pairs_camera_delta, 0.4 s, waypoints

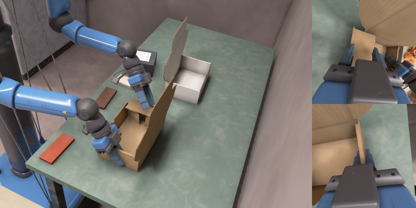R -123 194 1046, 43 79 43, -38 59 -71, 13. L -29 1 1166, 36 93 11, -29 22 -93, 56. Base. Camera 888, 9 -73 -67

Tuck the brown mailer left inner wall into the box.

R: position x=+3 y=+4 z=+5 rotation rx=-0.3 ry=+0.2 rz=-1.9 grip=-9 | L: position x=-9 y=+40 z=+17 rotation rx=+16.3 ry=+4.6 rz=-1.5 grip=-18 | base forward=+0 left=+0 turn_left=+0.0
